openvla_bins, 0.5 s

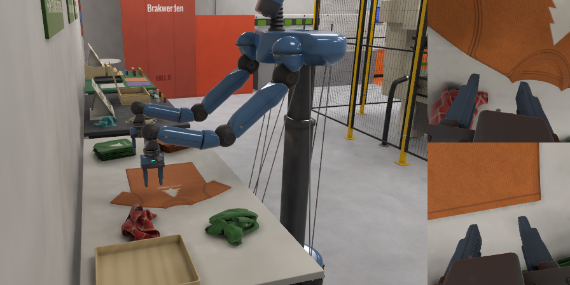R -385 37 2105, 0 95 31, -96 9 -27, 51. L -256 170 1700, 1 95 31, 96 -9 27, 51. Base. Camera 800, 0 -95 -31

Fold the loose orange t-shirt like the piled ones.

127 162 139 128 128 128 138 128 161 139 128 128 128 138 128 128 128
